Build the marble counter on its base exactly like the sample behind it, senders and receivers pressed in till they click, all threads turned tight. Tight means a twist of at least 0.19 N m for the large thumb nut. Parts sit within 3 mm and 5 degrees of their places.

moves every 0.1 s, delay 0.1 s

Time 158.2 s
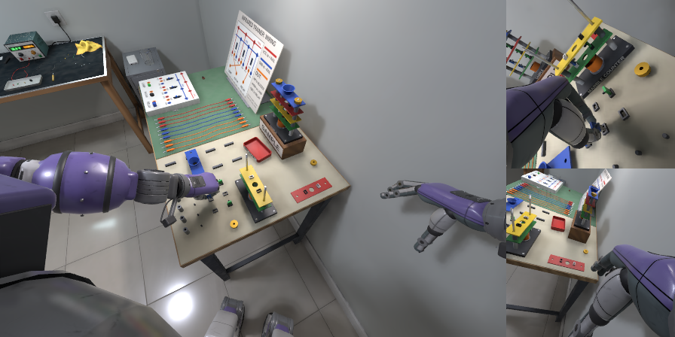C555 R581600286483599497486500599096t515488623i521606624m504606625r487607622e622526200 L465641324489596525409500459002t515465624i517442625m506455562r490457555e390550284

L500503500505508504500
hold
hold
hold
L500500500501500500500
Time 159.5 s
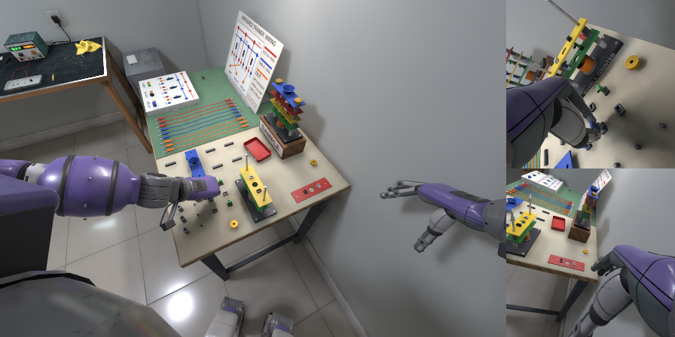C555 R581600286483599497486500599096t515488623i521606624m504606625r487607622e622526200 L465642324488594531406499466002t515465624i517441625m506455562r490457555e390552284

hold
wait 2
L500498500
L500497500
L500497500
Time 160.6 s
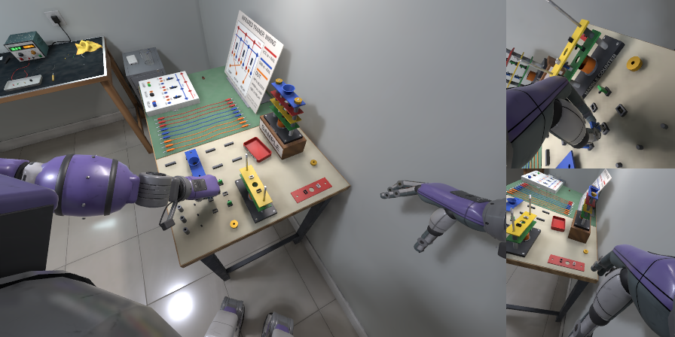C555 R581600286483599497486500599096t515488623i521606624m504606625r487607622e622526200 L465641324488594531406499465002t516465624i517441625m506455562r490457555e390552283

L499500500501491494500
L500500500501496498500
hold
hold
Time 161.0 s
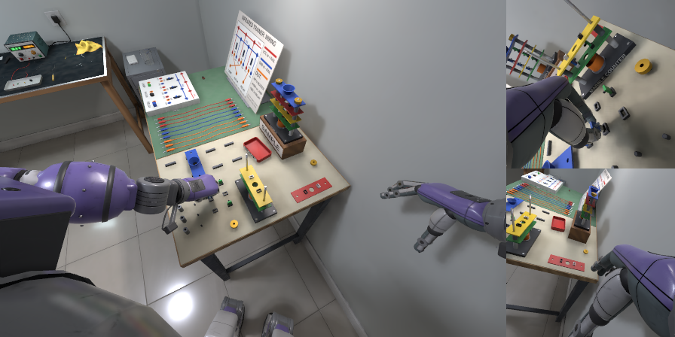C555 R581600286483599497486500599096t515488623i521606624m504606625r487607622e622526200 L465641324491595531410506456002t516465624i517441625m506455562r490457555e389553281

hold
L500501499t504484494
L501502499499500500500
L501504499
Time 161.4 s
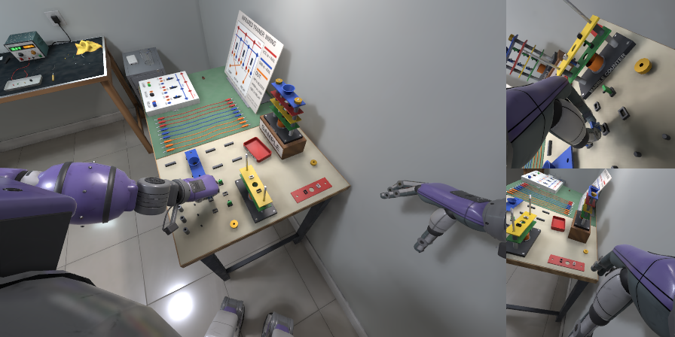C555 R581600286483599497486500599096t515488623i521606624m504606625r487607622e622526200 L465642324491595531410505456002t517465624i517441625m506455562r490457555e389553281

L500505500
L500506500
L500499499
L500498499
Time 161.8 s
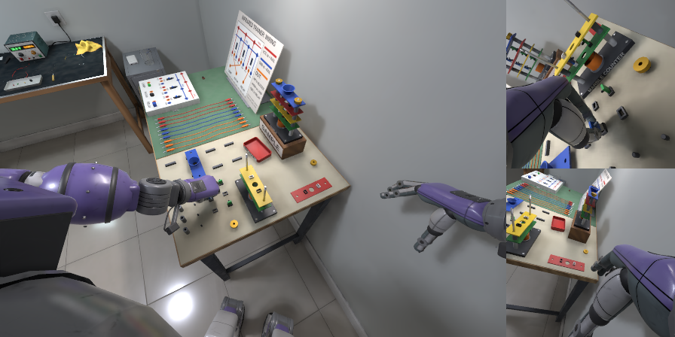C555 R581600286483599497486500599096t515488623i521606624m504606625r487607622e622526200 L465642324491595530410505456002t517465624i517441625m506455562r490457555e390554281

hold
hold
hold
Lt501484495
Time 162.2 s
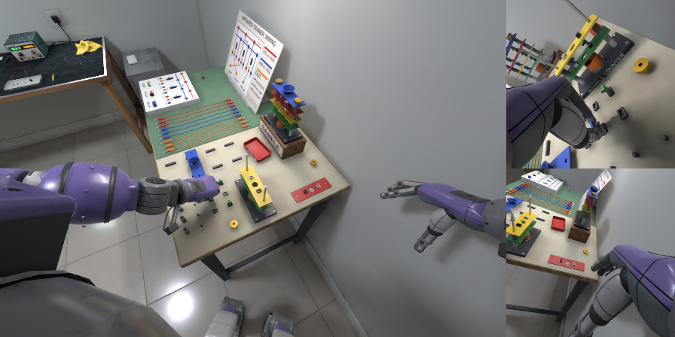C555 R581600286483599497486500599096t515488623i521606624m504606625r487607622e622526200 L465642324491595530410505456002t518465624i517441625m506455562r490457555e389554281

L500499500
L500497500
L500497500
L500498500
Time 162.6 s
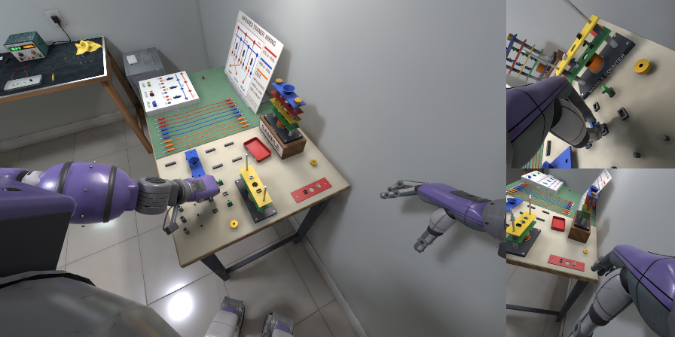C555 R581600286483599497486500599096t515488623i521606624m504606625r487607622e622526200 L465641324491595530410505456002t517465624i517442625m506455562r490457555e389553281

hold
hold
hold
L499501499502504502500
L499501499504507503500
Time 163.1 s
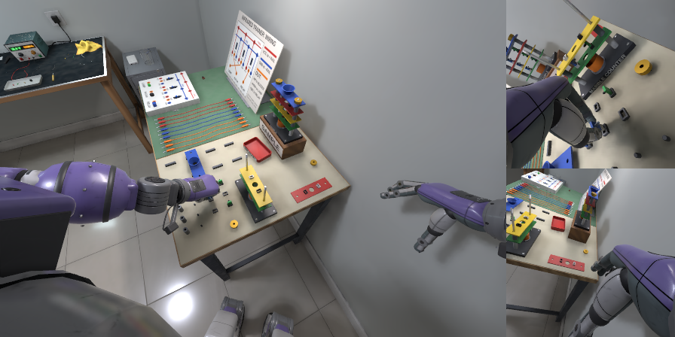C555 R581600286483599497486500599096t515488623i521606624m504606625r487607622e622526200 L465641324490594531410505457002t517465624i517442625m506455562r490457555e389553281

L500501499503506503500
Lt500484494i502517493
hold
L500500500
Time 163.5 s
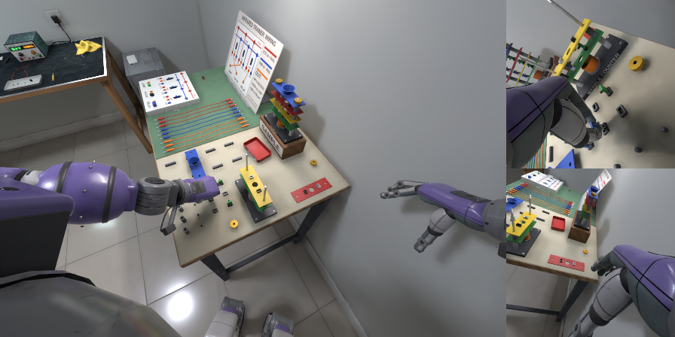C555 R581600286483599497486500599096t515488623i521606624m504606625r487607622e622526200 L465642324490593535407504462002t517465624i516442625m506455562r490457555e389553281

hold
L500501500
L500502499500500499500
L500504499
L500505500
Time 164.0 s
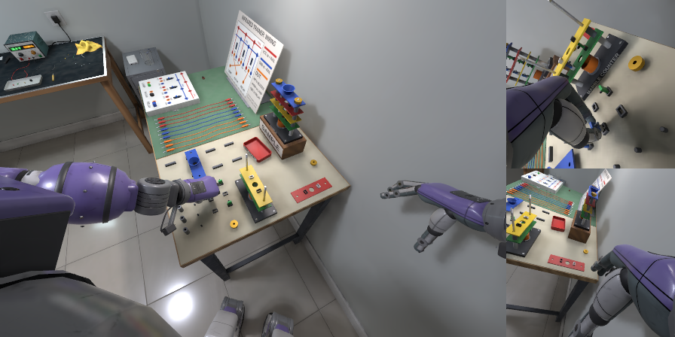C555 R581600286483599497486500599096t515488623i521606624m504606625r487607622e622526200 L465642324490593534407504462002t516465624i516442625m506455562r490457555e389553281

L500505500
L500506500
L500504500
hold
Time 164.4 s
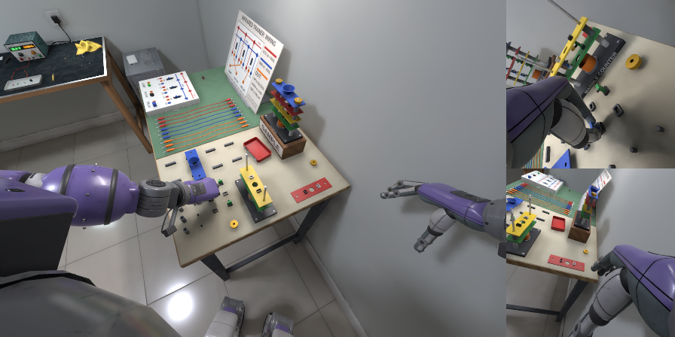C555 R581600286483599497486500599096t515488623i521606624m504606625r487607622e622526200 L465644324490593535407504462002t516465624i516442625m506455562r490457555e390555281

L500500500
L500500500
hold
hold
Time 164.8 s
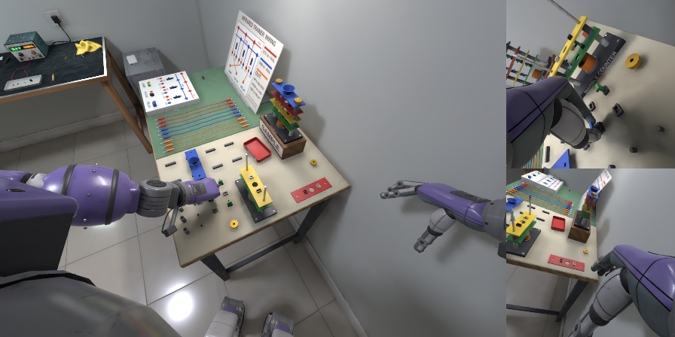C555 R581600286483598497486500599096t515488623i521606624m504606625r487607622e622526200 L465644324490593534407504462002t516465624i516442625m506455562r490457555e390555281

hold
hold
Lt501491497i502509497
Lt500499500i500501500
Lt500501500i500499500
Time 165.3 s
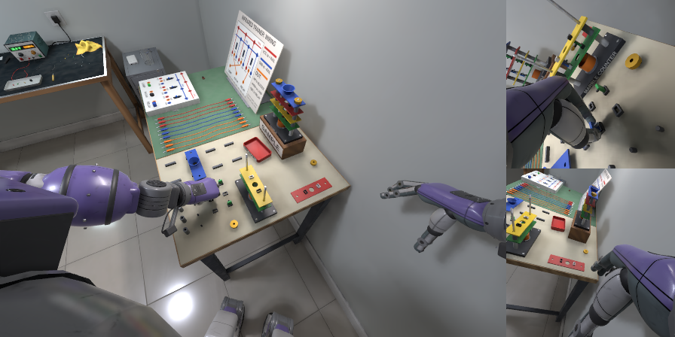C555 R581600286483599497486500599096t515488623i521606624m504606625r487607622e622526200 L465644324490593534407504462002t516466624i516441625m506455562r490457555e390555281

Lt500502500i499499500
Lt500502500i499498500
Lt501502500i500498500
Lt500506500i500494500m500500502r500502503
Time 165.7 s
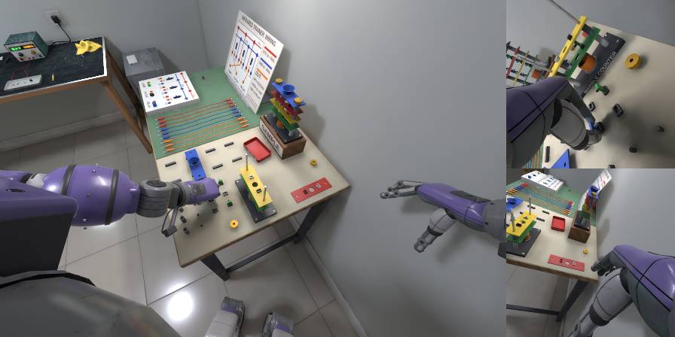C555 R581600286483599497486500599096t515488623i521606624m504606625r487607622e622526200 L465644324490593534407504462006t515468624i515439626m506455562r490457555e390555281

Lm500501507r500501505
Lm500501505r500501506
Lm500501507r500501506
L500498500m500500505r500501505
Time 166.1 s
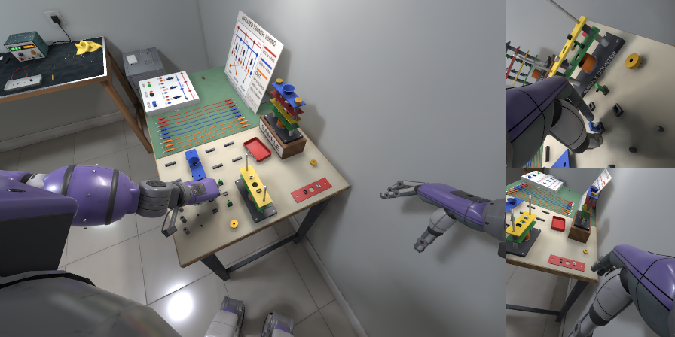C555 R581600286483599497486500599096t515488623i521606624m504606625r487607622e622526200 L465644324490593534407504462014t515473624i515433626m506456568r490458561e390555281

L500491500498500500500m500500505r500501504
L500484501497499500500
L500481502493498500500
L500485502491497500500
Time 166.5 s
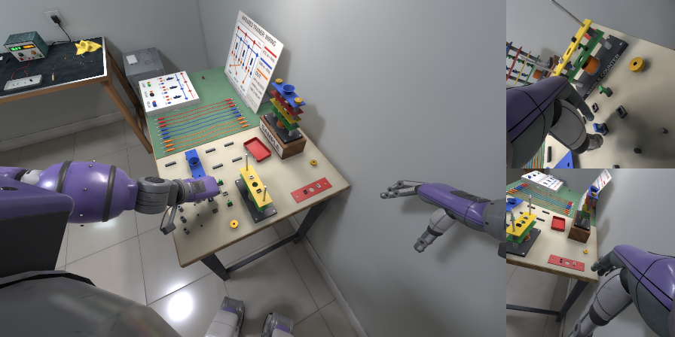C555 R581600286483599497486500599096t515488623i521606624m504606625r487607622e622526200 L465640324490594532408503461014t515474624i515433626m507456573r490459566e389551282

L500498502493498500500
L500513501
L500519500
L500514500
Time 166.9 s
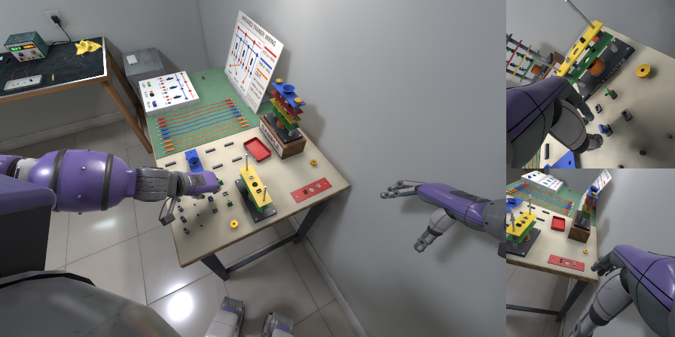C555 R581600286483599497486500599096t515488623i521606624m504606625r487607622e622526200 L465641324489597524409500459014t515474624i515433626m507456574r490459566e390551284

L500507500
hold
hold
L500501500500501500500t500497500i500503500
L500501500500502500500t500495500i500505500
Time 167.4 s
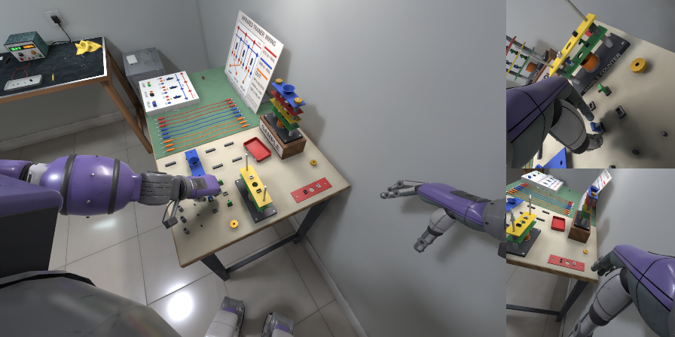C555 R581600286483599497486500599096t515488623i521606624m504606625r487607622e622526200 L465643324489597524409500459014t515474624i515433626m507456574r490459566e391553284

Li500506500
L500500500500500500500t500496500i500506500
Lt500496500i501506500m500500501
Lt500496500i501506500
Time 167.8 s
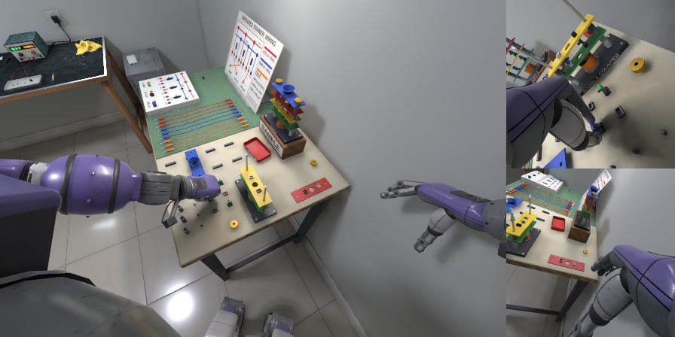C555 R581600286483599497486500599096t515488623i521606624m504606625r487607622e622526200 L465644324490597524408500461006t515469624i516439626m507456574r490459566e391552284

Lt499500500i500502499
Lt500494498i501508497m500500499r500500499
Lt501487495i502514494m500500497r500500497
Lt502482494i503517494
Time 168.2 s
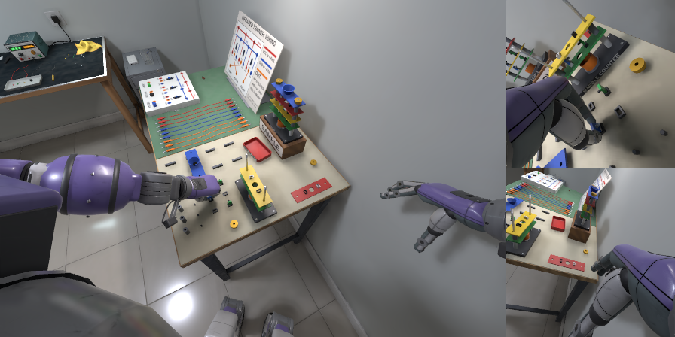C555 R581600286483599497486500599096t515488623i521606624m504606625r487607622e622526200 L465644324490597524408500461003t515467624i516442625m507456574r490459565e391552284

L500498500i503516494m500500497r500500497
L502487500i503517494m500500497r500500497
L505473500m500500497
L515462501m500500497r500500497
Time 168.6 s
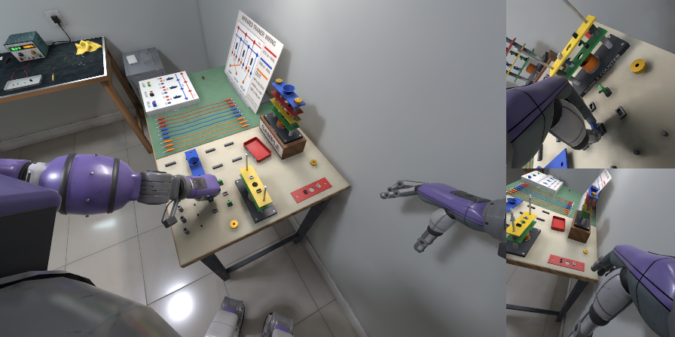C555 R581600286483599497486500599096t515488623i521606624m504606625r487607622e622526200 L466640324490597524408500461002t515466624i516443626m507456570r490459561e390550284

L526455501500499500500
L534454502m500500497r500499497
L540456505
L545465509m500500497r500499498e525506530
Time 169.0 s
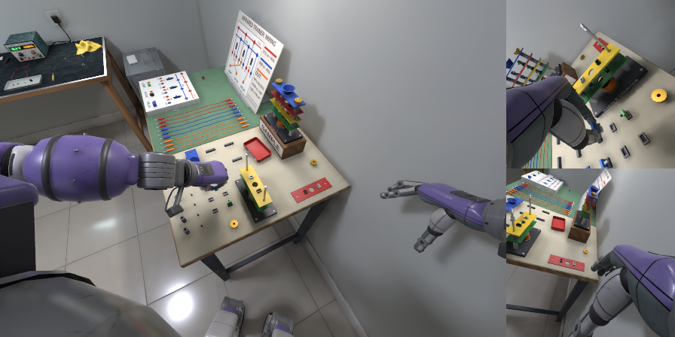C555 R581600286483599497486500599096t515488623i521606624m504606625r487607622e622526200 L476622325490597524409500460002t515466624i516443626m507456567r490459558e392548289

L548476514500499500500e534510535
L546491517m500499497r500499499
L538503516
L524511510
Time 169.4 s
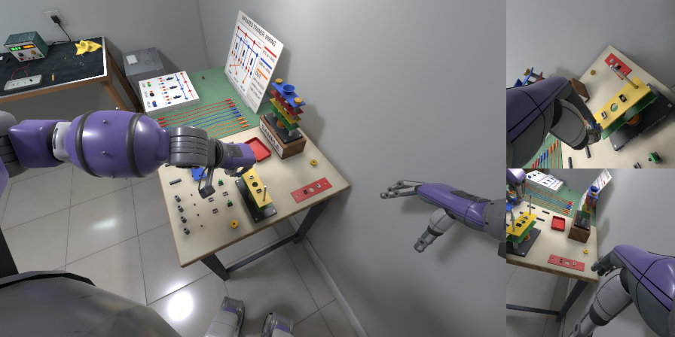C555 R581600286483599497486500599096t515488623i521606624m504606625r487607622e621526200 L495615330489597524409500459002t515466624i516443626m507455563r490458556e407553301

L510513505
L502510501
hold
hold
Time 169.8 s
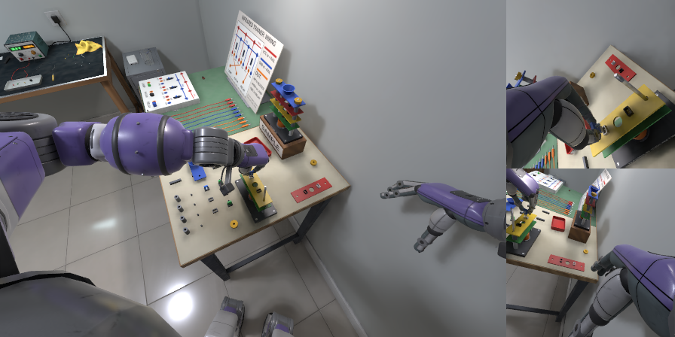C555 R581600286483599497486500599096t515488623i521606624m504606625r487607622e622526200 L500619332489597524409500459002t515466624i516443626m507455563r490457556e410556302

hold
L500501501499499499500
L500503502499498499500
L500504501499498499500
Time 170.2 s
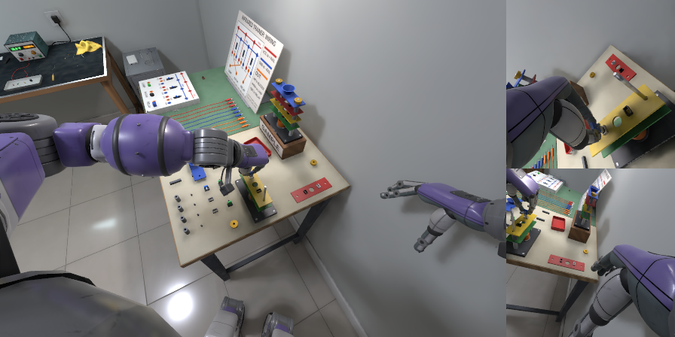C555 R581600286483599497486500599096t515488623i521606624m504606625r487607622e622526200 L500619332490597523409500458002t515466624i516443626m507455563r490457556e410556302

L500504500
L500504499500499499500
L500505498500498499500t504484494
L500505498500498499500
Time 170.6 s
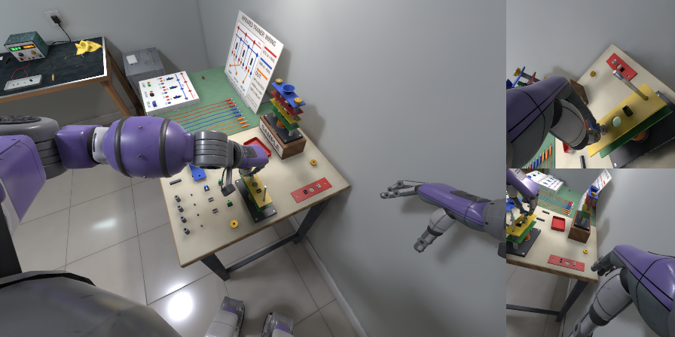C555 R581600286483599497486500599096t515488623i521606624m504606625r487607622e622526200 L500621332491597523410502456002t514466624i516443626m507455563r490457556e410557302

L500506497500498499500
hold
hold
hold
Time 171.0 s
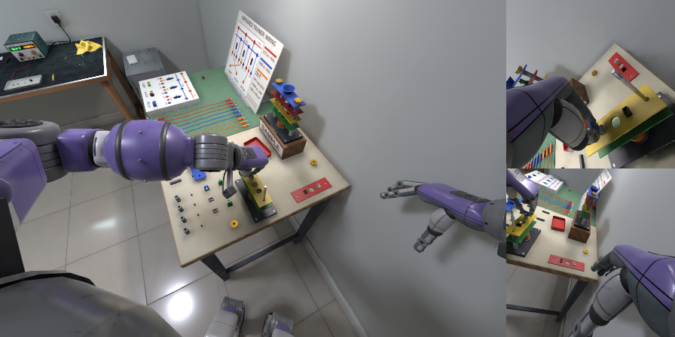C555 R581600286483599497486500599096t515488623i521606624m504606625r487607622e622526200 L500621332491597523411503454002t514465623i516442626m507455563r490457556e410558301

L499504497500500499500t506477491i505525488m500500501
L499505497501500498500t507470487i506531483
L498505497502500497500i507532483
L498505496501500497500t508469486m500500499
hold
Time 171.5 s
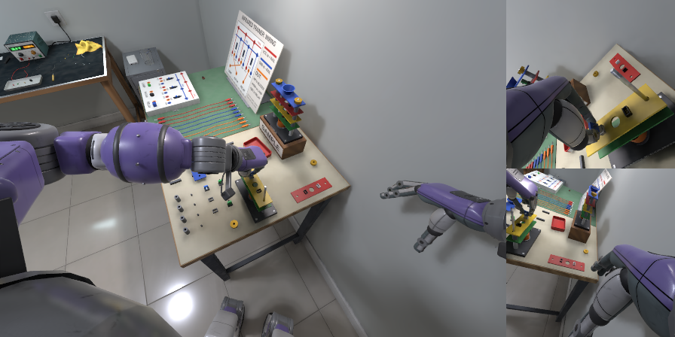C555 R581600286483598497486500599096t515488623i521606624m504606625r487607622e622526200 L500621332495597525412507454001t514465623i516443625m507455563r490457556e408559299

hold
hold
L499506497500500499500
L498507497501500498500
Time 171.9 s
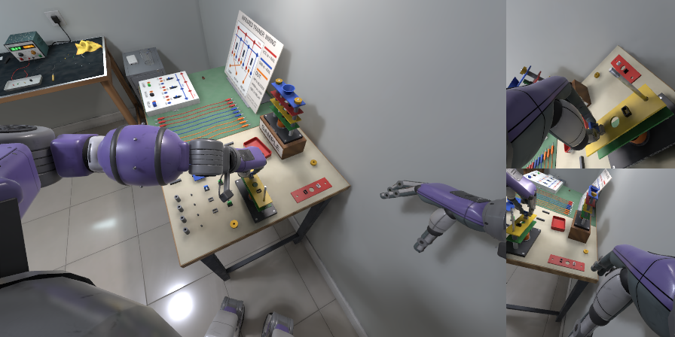C555 R581600286483598497486500599096t515488623i521606624m504606625r487607622e622526200 L500621332496597525412508454001t514465623i516443626m507455562r490457556e407559299

L498508496501501497500
L498509496501501498500
L499508496500500499500
L499508496
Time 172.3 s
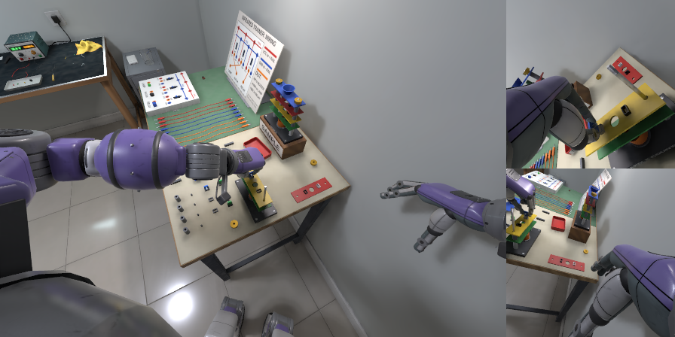C555 R581600286483599497486500599096t515488623i521606624m504606625r487607622e622526200 L499622332500596528412513455001t513465623i516443626m507455562r490457556e406560297

hold
Lt510470486
hold
L500508496498500502500
L501509496497500503500
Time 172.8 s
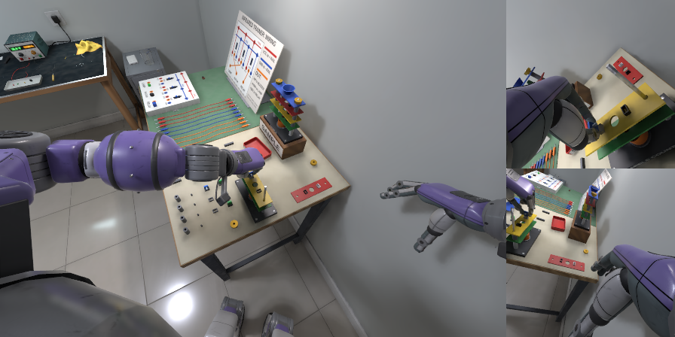C555 R581600286483598497486500599096t515488623i521606624m504606625r487607622e622526200 L499622332500596528412513454001t514464623i516442626m507455562r490457556e406560297

hold
Lt505470486i507533482
hold
hold
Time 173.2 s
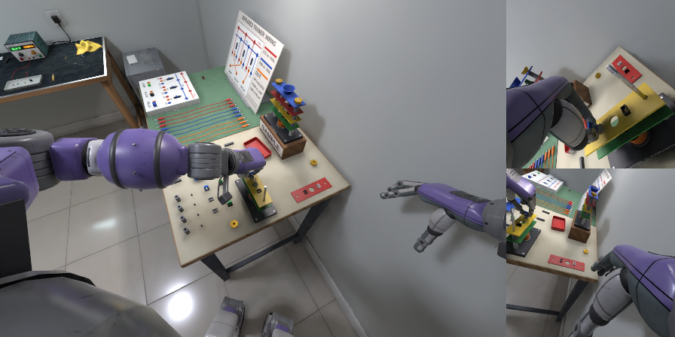C555 R581600286483599497486500599096t515488623i521606624m504606625r487607622e622526200 L500622332498596527412511454000t512464623i516443626m507455562r490457556e407560298

hold
L499508496499501499500
hold
L499508496
L500508496499500501500t509471487
